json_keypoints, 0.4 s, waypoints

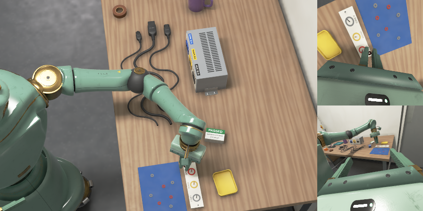R 415 -109 1019, 27 96 -7, 96 -26 5, 110. L 619 382 867, 7 -25 -97, -96 -29 1, 11. Camera 1078 -168 2593, -35 34 -87, 74 67 -3
{"right": {"points": [383.4, -224.5, 1027.2, 352.7, -92.0, 1015.7, 478.0, -126.3, 1022.1]}, "left": {"points": [611.0, 412.0, 983.1, 604.3, 377.6, 867.3, 634.2, 386.6, 867.1]}}

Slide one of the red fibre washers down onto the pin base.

{"right": {"points": [383.2, -224.6, 1027.3, 352.4, -92.1, 1015.8, 477.7, -126.2, 1022.2]}, "left": {"points": [631.8, 420.9, 976.0, 626.9, 387.3, 860.0, 654.3, 395.6, 860.0]}}
